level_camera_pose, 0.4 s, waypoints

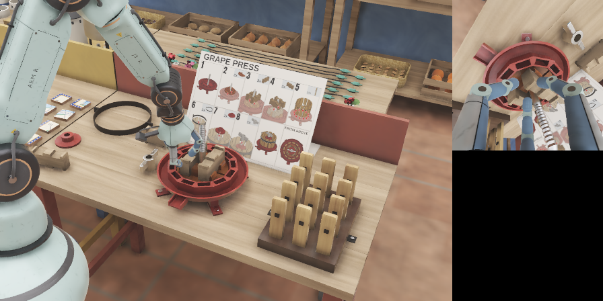R -107 805 1112, 9 96 26, 19 -27 94, 37, tips 0 -25 146, 24 13 146, -23 13 146. Base. Camera 946, 1 58 82, 100 -2 0
R473701528509596526519473594037t500500500i500500500m500500500 B500500500

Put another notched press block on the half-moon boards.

R443705533499598520474481595037t500498501i500501501
